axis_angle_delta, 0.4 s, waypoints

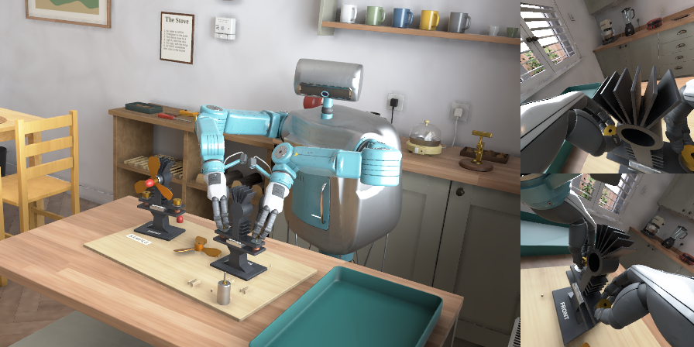R 557 127 131, -17 17 -97, 60 80 4, 16, tips 15 33 124, 21 63 125, 4 64 125. L 524 234 137, 33 -14 -93, -46 -89 -3, 16, tips 16 -32 124, 21 -62 126, 4 -62 124. Base. Camera 1312 1338 707, -55 -78 -29, -83 56 7

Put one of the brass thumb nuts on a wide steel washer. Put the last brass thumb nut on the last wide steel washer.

right position: 0.1 0.0 0.0; gripper: 0.1; thumb: 0.1 1.7 -0.6; index: -0.1 -1.0 -0.3; middle: 0.0 -0.7 -0.3
left position: -0.1 0.0 -0.3; rotation: 0.13 0.98 -0.13 0.5; gripper: 0.1; thumb: 0.0 -2.0 -0.7; index: -0.1 1.6 -0.6; middle: 0.1 0.6 -0.2
base: 0.0 0.0 0.0
